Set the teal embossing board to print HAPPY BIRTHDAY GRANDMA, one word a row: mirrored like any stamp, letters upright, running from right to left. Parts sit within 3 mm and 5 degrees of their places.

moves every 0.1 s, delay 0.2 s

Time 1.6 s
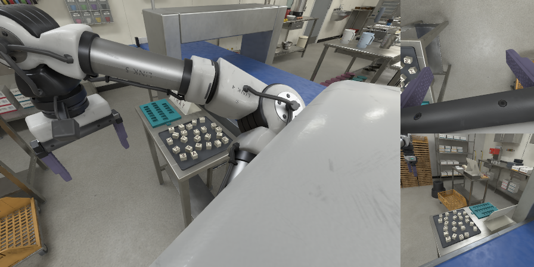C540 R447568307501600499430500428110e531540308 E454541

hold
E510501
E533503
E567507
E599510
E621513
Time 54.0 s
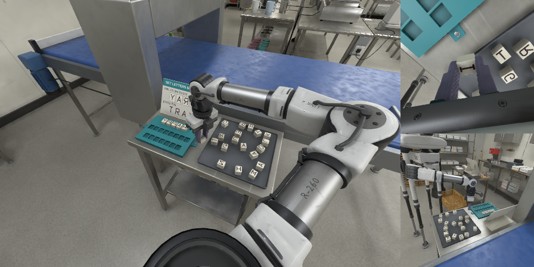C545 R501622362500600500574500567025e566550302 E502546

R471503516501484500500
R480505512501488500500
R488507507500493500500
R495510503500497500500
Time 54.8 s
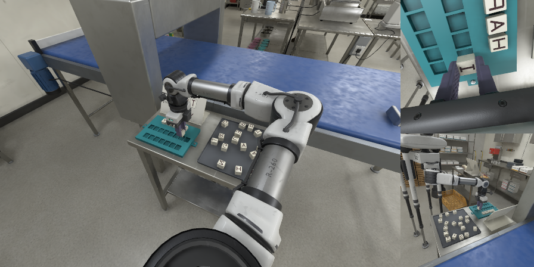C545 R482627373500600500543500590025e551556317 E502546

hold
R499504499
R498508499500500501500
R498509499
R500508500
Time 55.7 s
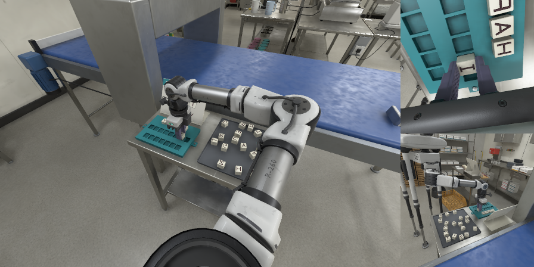C545 R481631373499600500543501590025e551559318 E502546

R500503500
R500502500
hold
hold
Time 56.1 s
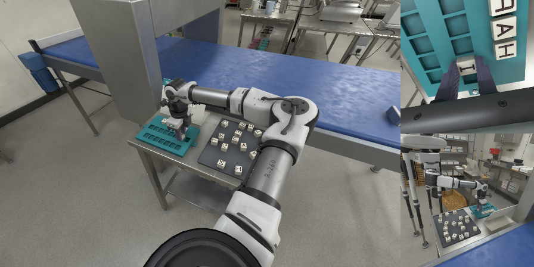C545 R481633373499600500543501590025e551559318 E502546

R500501500500500500510
R500501500500500500508
hold
hold
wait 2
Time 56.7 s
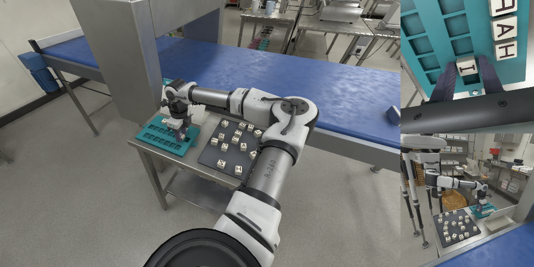C545 R481633373499600500543501590033e551560318 E502546

R500496500
R500489500
R504485501
R512488502
R523491505
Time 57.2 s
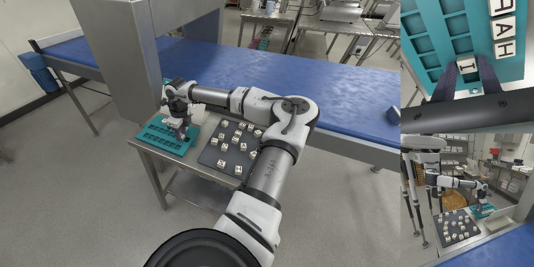C545 R481631373499600500543501590033e551559318 E502546

R533493507500501500500
R544494509
R554495511
R560495512500501499500
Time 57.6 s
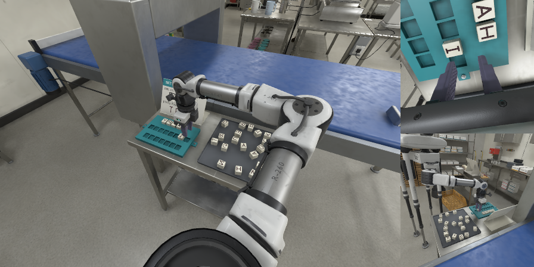C545 R490627375499600500544500590033e556557314 E502546

R561497512
R561498512500501499500
R562499513
R562500513500501500500
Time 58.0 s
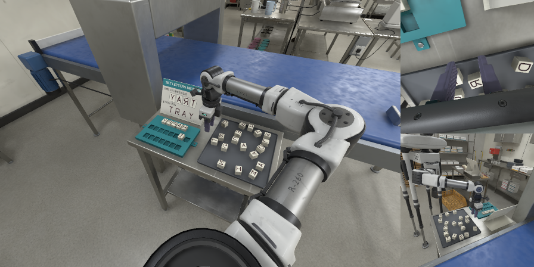C545 R515625379499600500545500590033e565557305 E502546

R561502512
R556503511501501499500
R549504510
R538505508
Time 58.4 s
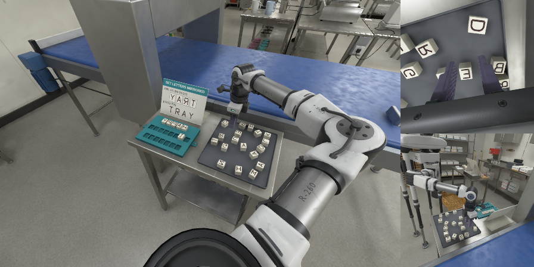C545 R541625384499600500546501589033e571559300 E502546

R527506506
R515506503
R506503501
hold
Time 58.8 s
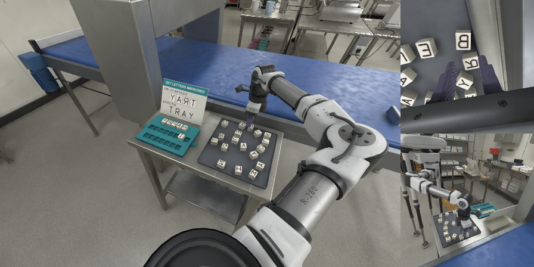C545 R559627388500600500546500589033e572562299 E502546

hold
hold
R500504499
R500507498
R500509499
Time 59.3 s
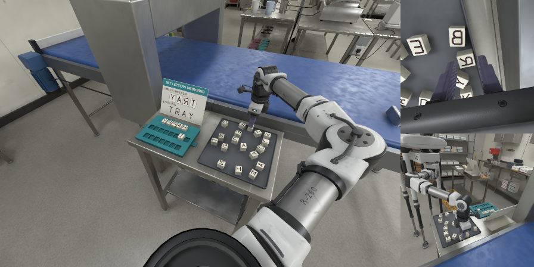C545 R560628388500600500546500589033e572562299 E502546

R500509500
R500508500
R500506500
R500505500
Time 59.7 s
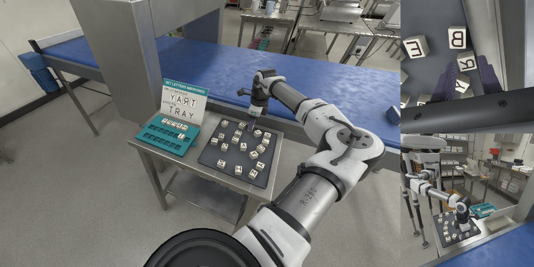C545 R560631387500600500546500589033e573564299 E502546

R500504500
hold
hold
hold
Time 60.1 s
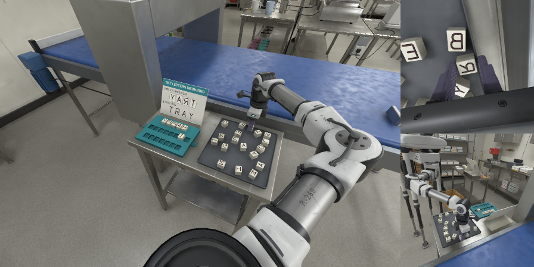C545 R560634387500600500546500589033e573565299 E502546

R500500500500500500467
hold
hold
hold
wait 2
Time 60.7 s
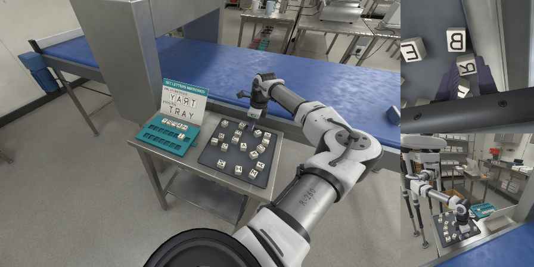C545 R560634387500600500546500589025e573565299 E502546

R500497500
R500492500
R500486500
R500483500
R496484499
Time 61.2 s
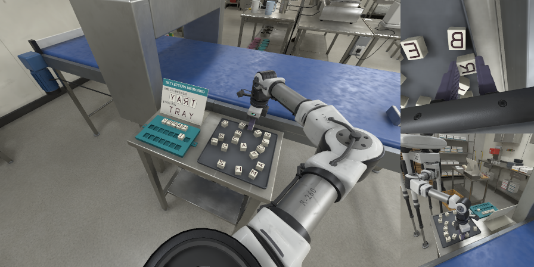C545 R560631387500600500546500589025e573564299 E502546

R488489498
R476493497
R464494495
R452494493499499500500
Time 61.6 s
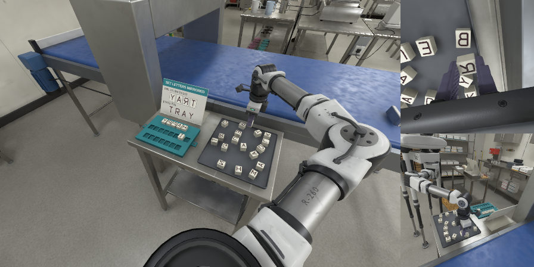C545 R557626387500600501546499589025e572561298 E502546

R441495491
R435496491
R434496490500499501500
R434497490
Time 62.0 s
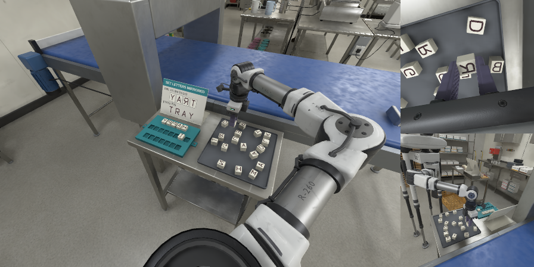C545 R535623384501600500546500589025e570558301 E502546

R434498490
R434499490
R434500490500499500500
R439501491
